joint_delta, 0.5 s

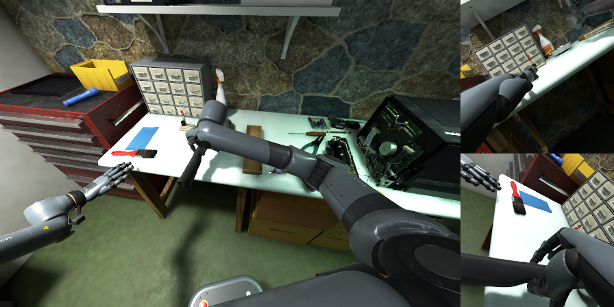R joints 53 33 -51 104 44 -75 33, 595 22 915, -1 -3 -100, 81 58 -3, 13, tips 13 25 124, 25 63 126, 6 45 63, -14 43 56. L joints 36 85 -82 92 43 29 40, 569 363 777, 32 -38 -87, -76 44 -48, 27, tips 58 -103 74, 33 -141 99, 6 -153 102, -22 -144 96. Torso joints 599. Base. Head -11 46. Camera 129 -16 1355, 68 -14 -72, -20 -98 0

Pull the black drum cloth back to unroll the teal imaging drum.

R506519519507653533281487t506522494i498480493m500500500r500500500 Lt500500500i500498496m500500500r500500500 B500500500
